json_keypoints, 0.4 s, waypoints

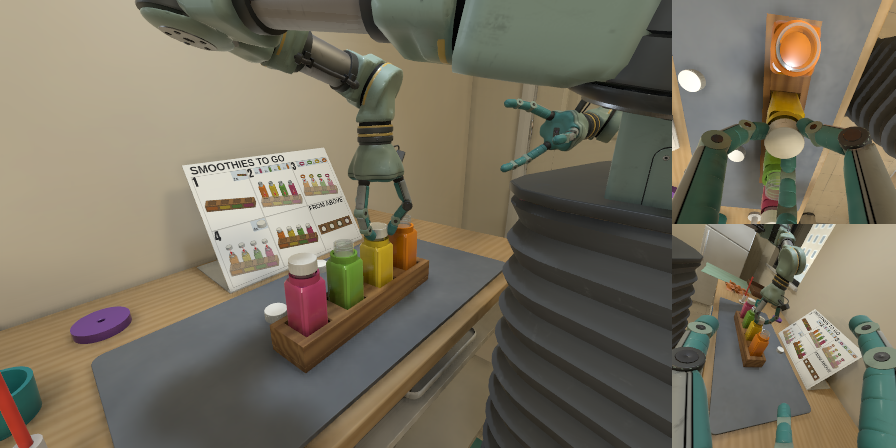R 424 -223 288, 15 99 -8, 99 -15 1, 142, tips 0 -82 147, 71 41 147, -71 41 147. L 430 148 155, -1 0 -100, -54 -84 0, 34, tips 0 24 147, 18 -16 146, -26 -9 146. Base. Camera -33 446 346, 86 -40 -31, -44 -90 -5
{"right": {"points": [406.1, -341.2, 297.8, 344.2, -210.7, 287.0, 504.5, -235.2, 289.4], "thumb": [0.0, -81.8, 146.7], "index": [70.7, 40.8, 146.7], "middle": [-70.7, 40.8, 146.7]}, "left": {"points": [431.0, 147.9, 274.9, 415.2, 125.6, 155.0, 444.5, 170.7, 154.9], "thumb": [0.0, 23.8, 146.5], "index": [17.5, -15.9, 145.5], "middle": [-25.8, -8.6, 146.2]}, "base": [0.0, 0.0, 0.000]}

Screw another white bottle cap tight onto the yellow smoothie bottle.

{"right": {"points": [406.1, -340.8, 298.2, 344.2, -210.4, 287.1, 504.4, -234.9, 289.6]}, "left": {"points": [430.5, 148.7, 274.8, 414.2, 137.9, 154.8, 445.9, 160.3, 154.7], "thumb": [0.0, -0.1, 134.7], "index": [-1.2, 11.1, 129.1], "middle": [10.0, -2.1, 128.1]}, "base": [0.0, 0.1, 0.000]}
